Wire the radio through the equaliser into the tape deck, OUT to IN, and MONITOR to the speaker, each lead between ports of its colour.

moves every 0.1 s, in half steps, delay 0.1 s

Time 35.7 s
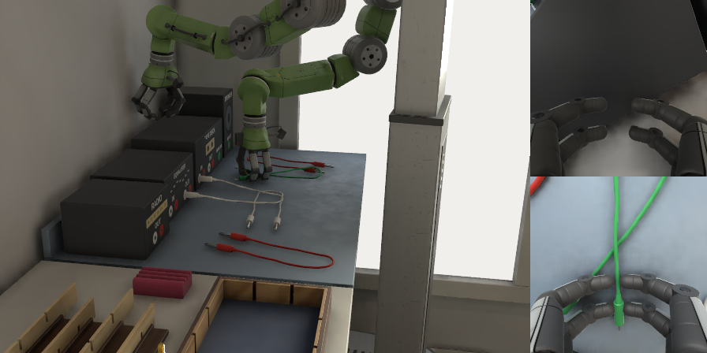C518 R492634657499600500541500409004t519489630i518509630m482512630r482487630e564552675 L427593667487598515425500434026t518521630i518479630m482479630r482520630e494534608

hold
Rt500504500i500496500
Ri500495500
Rt500499500i500498500
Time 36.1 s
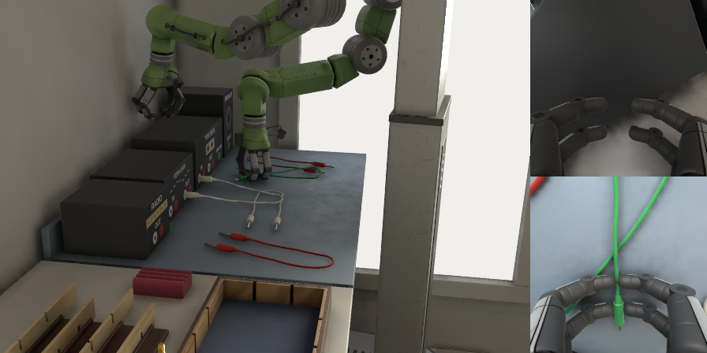C518 R492634657500600500541500409000t519491630i518507630m482513630r482487630e564552675 L427593667487598515425500434026t518521630i518479630m482479630r482520630e494534608

Rt500507496i500488493m500488494r500512494
Rt500514489i500478483m500477484r500523484
Rt500520484i500472474m500471476r500529476
R504492499t500518486i500473477m500472478r500528478
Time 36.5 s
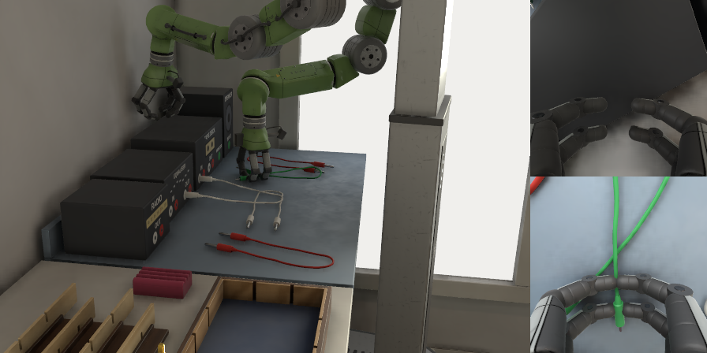C518 R492635657500600500541500409000t519494628i518503628m482510629r482489629e564552675 L427593667487598515425500434026t518521630i518479630m482479630r482520630e494534608

R504470499r500527480
R502452500m500473480
R500446500
R502458498
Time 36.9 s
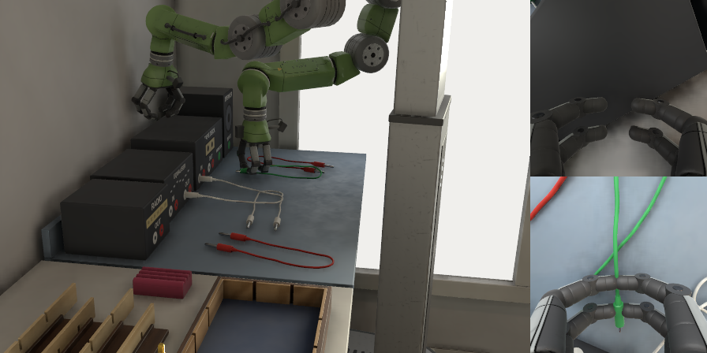C518 R492629657500600500541500409000t519494628i518503628m482510628r482489628e566551676 L427593667487598515425500434026t518521630i518479630m482479630r482520630e494534608

R502480498t500517487
hold
hold
hold
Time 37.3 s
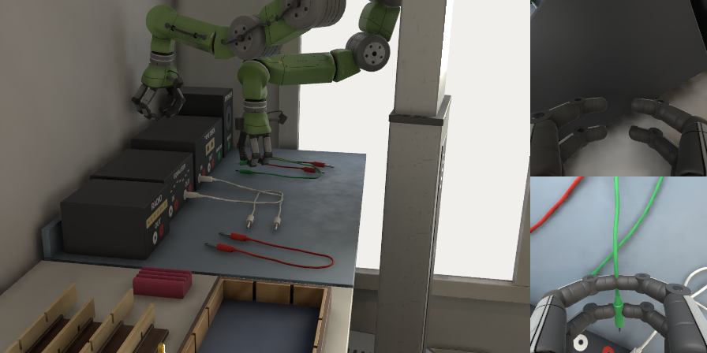C518 R492624657500600500541500409000t519494628i518503628m482510628r482489628e566550676 L427593667487598515425500434026t518521630i518479630m482479630r482520630e494534608

R502486512500504500500 L509494515500502502500
R505470530498510500500 L516486534502506502500
R507450558498518502500 L527476566505510503500
R509434582498526502500 L538468593505512505500
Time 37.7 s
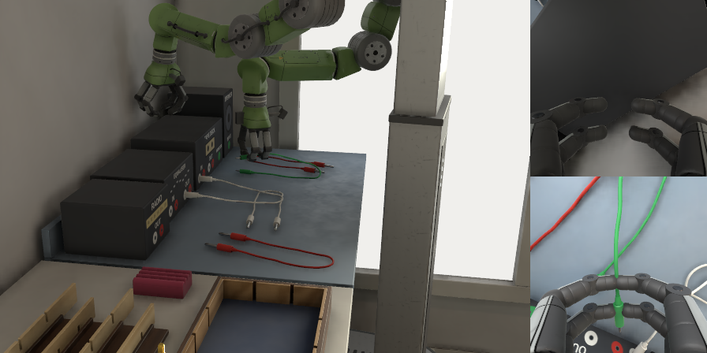C518 R493620661500600499537499407000t519494628i518503628m482510628r482489628e568550676 L429591672487598517423500436026t518521630i518479630m482479630r482520630e494534609

R504428601498532500500 L545462612507514505500
R499436614500534500500 L548460618509514505500
R492462623503536495500 L548462620509514505500
R487496628505538493500e445490497 L546468620509514505500e502484536
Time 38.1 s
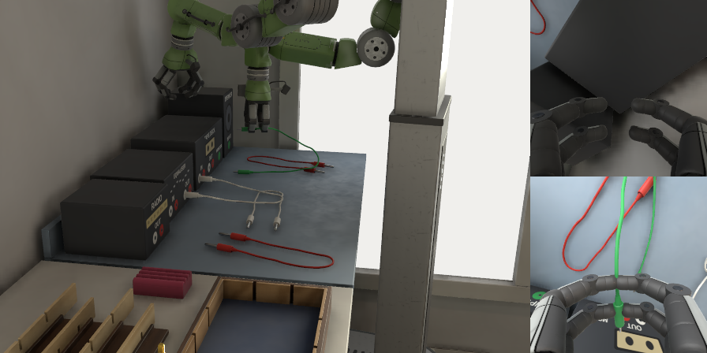C518 R493606683498600498514498401000t519494628i518503628m482510628r482489628e571547672 L438584696485596522417500444026t518521630i518479630m482479630r482520630e495529620

R487538620505536493500 L543478614509514505500
R493572607503534495500 L539492601509512505500
R504592586504528501500 L527510566507508503500
R513594567503524506500 L515530530504504501500
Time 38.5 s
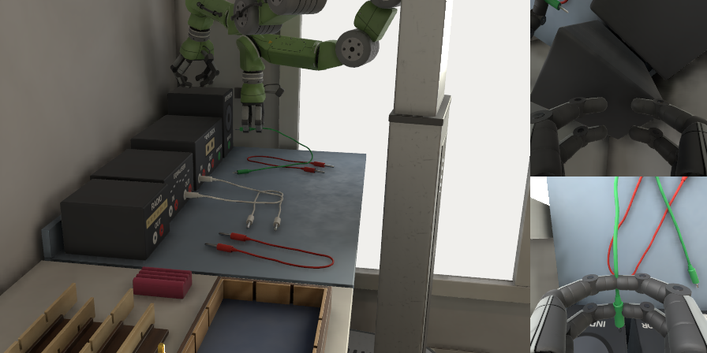C518 R491616707502600499489499401000t519494628i518503628m482510628r482489628e560547673 L447581720484594529412500452026t518521630i518479630m482479630r482520630e495523633

R508574539503516508500 L505534505
R497546521503508506500 L501530496
R493522507 L501524492
L503524491i500499502
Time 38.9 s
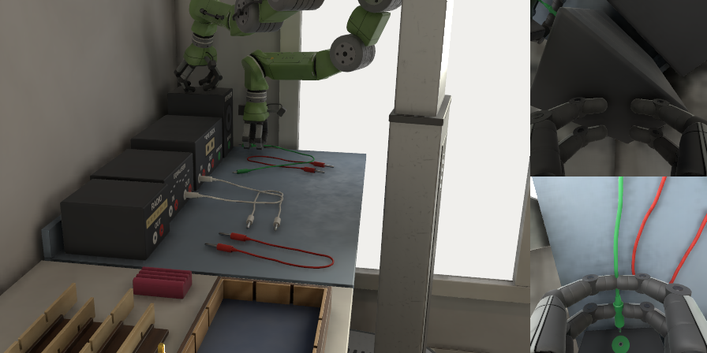C518 R492630715498600499479499402000t519494628i518503628m482510628r482489628e556551675 L448585723483594531412500453025t518521629i518479629m482479630r482520630e495523636

Lt500501502
Lt500501503i500499503
Li500499504
Lt500501504
hold
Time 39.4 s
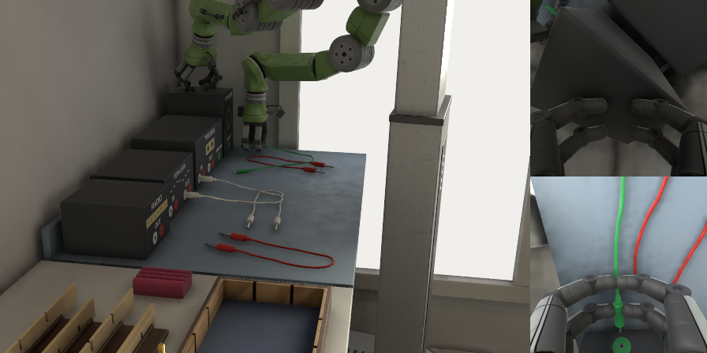C518 R491630715498600500479500402000t519494628i518503628m482510628r482489628e556551675 L448585723484594530412500453025t518521629i518480629m482479630r482520630e495522636

R498500498 Lt500501504i500498504
Li500498504
Lt500502504
Li500498504
hold
R492498501 Li500498504
R479498506502498502500 Lt500503504i500498504
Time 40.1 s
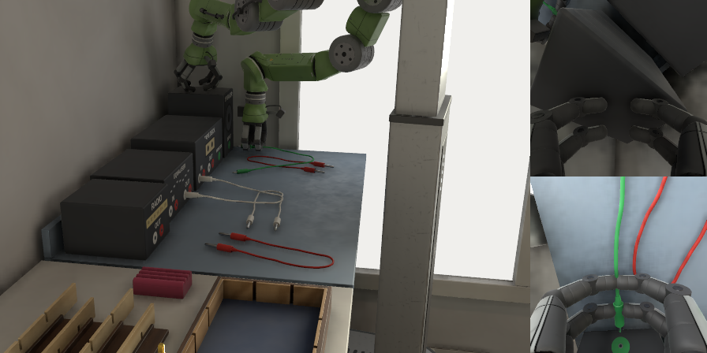C518 R491630715498600500479500402000t519494628i518503628m482510628r482489628e556551675 L448584723484594530412500453025t518520630i518479630m482479630r482520630e495522637

R471498509502496502500 Li500497504
R473498507 Li500497504
R472498505 Li500497504
R470498503 Li500497505
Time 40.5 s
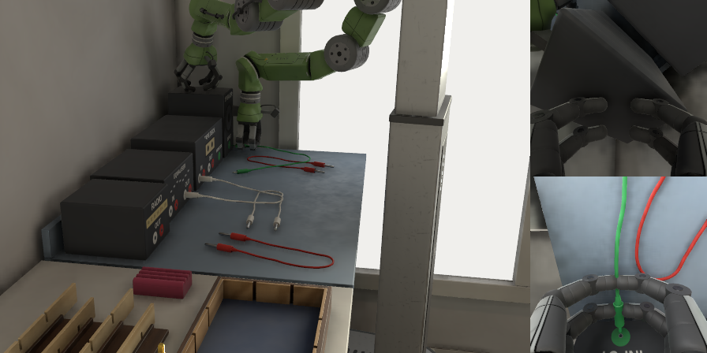C518 R487630717497600501481500402000t519494628i518503628m482510628r482489628e552551677 L448584723484594530412500453025t518520630i518480630m482479630r482520630e495522637

R468496505
R466496506r500528480 Lt501503504i500496505
R468494505 Lt501503504
R478494504500498502500
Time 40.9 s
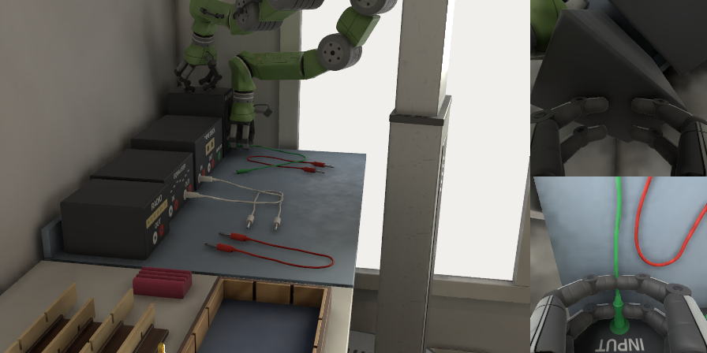C518 R481630717498600501481500402000t519494628i518503628m482510628r482489628e547550680 L448584723483594531412500453024t518521631i518481631m482479630r482520630e495522637

R483496505 Lt500502503i500494504
R490498504 Li500493504
R496498503 Li500492503
R504500499
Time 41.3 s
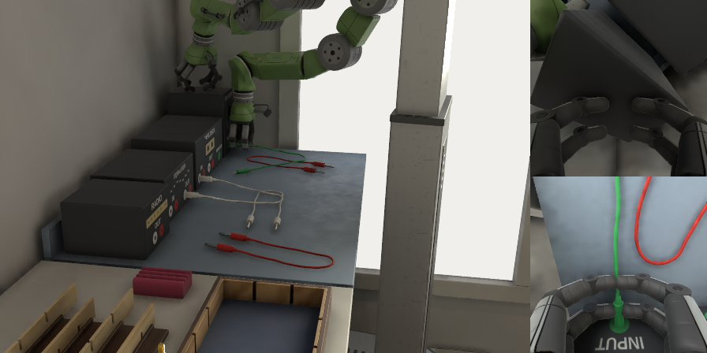C518 R481630717497600500481500402000t519494628i518503628m482510628r482489628e548551680 L448584723483594531412499453024t519522631i518481631m482479630r482520630e495522637

R506500499
Lt500503503i500493504
hold
Lt500504503
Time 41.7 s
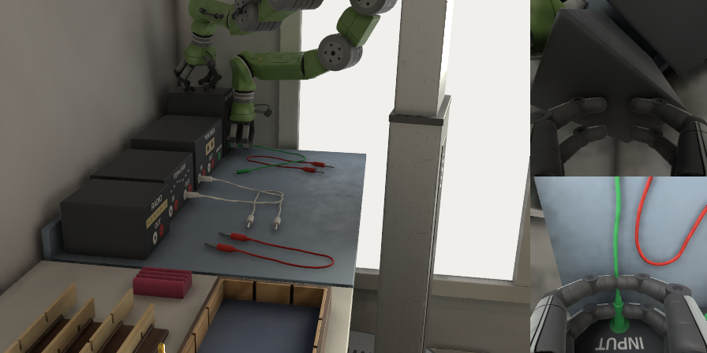C518 R482630717497600501482500402000t519494628i518503628m482510628r482489628e549551679 L447584723484594530412500453025t519520630i518479630m482479630r482520630e495522637

hold
Rt499515489i500477481m500475482r500525482 L503524491t500508503i500491504m500497500r500503500
R500500500t500504496i500492492m500488492r500513492 L502518489500500500500i500490504
Rt500491501i500510500m500505500r500496500 L502514489t500509503
Rt500485503i500518502m500511502r500490502 Li500489504
